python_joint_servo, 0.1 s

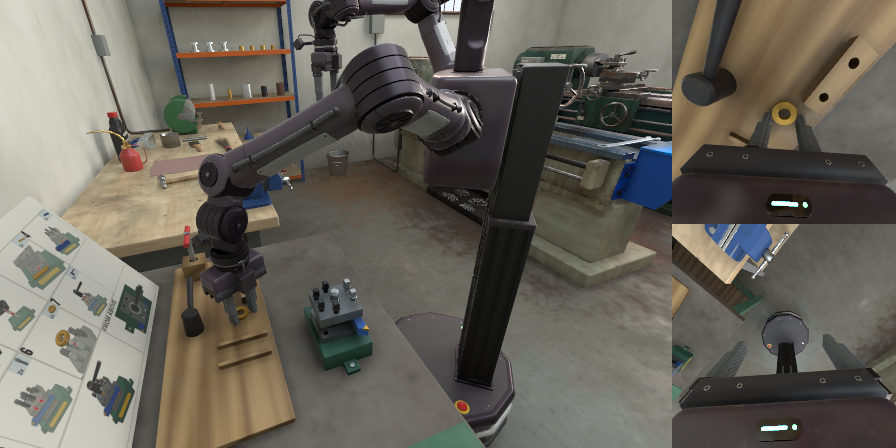R joints 156 3 -124 83 -77 68 157, 443 -20 358, 0 0 -100, 0 -100 0, 110. L joints -33 116 2 85 -58 24 -99, 419 562 22, 0 0 -100, -34 -94 0, 34. Torso joints 693. Base. Camera 60 961 481, 31 -83 -47, -94 -34 -3
right.servo_j([2.716, 0.052, -2.168, 1.454, -1.341, 1.182, 2.740])
right.gripper.move(0.110)
left.servo_j([-0.573, 2.022, 0.031, 1.490, -1.005, 0.418, -1.730])
left.gripper.move(0.034)
torso.move(0.693)
base.move(0.000, 0.000, 0.000)

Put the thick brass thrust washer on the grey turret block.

left.servo_j([-0.564, 2.023, 0.027, 1.491, -1.011, 0.422, -1.731])
left.gripper.move(0.000)
